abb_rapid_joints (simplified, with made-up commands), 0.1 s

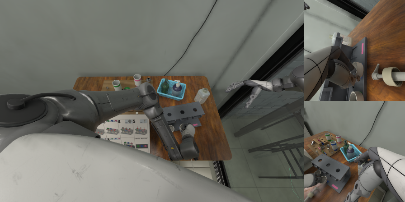R joints 42 53 -38 85 105 -72 -11, 618 -262 300, -47 33 -82, 68 73 -10, 104, tips 9 -10 133, 25 112 135, 6 113 135, -11 113 131. L joints 55 0 -124 85 11 -94 104, 440 -64 54, 26 44 -86, -93 35 -11, 0, tips 17 -43 133, 18 -55 135, 7 -48 68, -11 -47 60. Torso joints 913. Base. Head 22 58. Camera 120 23 847, 49 20 -85, 37 -93 0
T_ROB_R: MoveAbsJ [41.6,53.3,-37.6,84.6,105.1,-71.7,-10.8], v10, fine, tool0;
T_ROB_R: g_MoveTo 103.7;
T_ROB_R: Set_thumb [8.8,-10.0,133.1];
T_ROB_R: Set_index [24.8,112.3,134.9];
T_ROB_R: Set_middle [6.5,112.7,135.3];
T_ROB_R: Set_ring [-11.3,113.1,131.3];
T_ROB_L: MoveAbsJ [55.1,0.4,-123.7,84.8,11.4,-94.0,104.5], v10, fine, tool0;
T_ROB_L: g_MoveTo 0.0;
T_ROB_L: Set_thumb [17.4,-43.3,133.3];
T_ROB_L: Set_index [18.2,-54.8,134.8];
T_ROB_L: Set_middle [6.7,-48.3,67.7];
T_ROB_L: Set_ring [-10.8,-47.1,60.2];
Set_torso [912.8];
Set_base [0.0,0.0,0.0];
Set_head [21.9,58.1];

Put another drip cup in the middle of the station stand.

T_ROB_R: Set_thumb [8.8,-9.9,133.1];
T_ROB_R: Set_index [24.9,112.2,134.9];
T_ROB_R: Set_middle [6.5,112.7,135.4];
T_ROB_R: Set_ring [-11.4,113.0,131.4];
T_ROB_L: MoveAbsJ [55.1,0.5,-123.7,84.4,11.3,-93.5,104.4], v20, fine, tool0;
T_ROB_L: Set_thumb [21.4,-79.2,113.3];
T_ROB_L: Set_index [25.9,-19.3,112.3];
T_ROB_L: Set_middle [6.6,-48.3,67.6];
T_ROB_L: Set_ring [-10.8,-47.2,60.2];
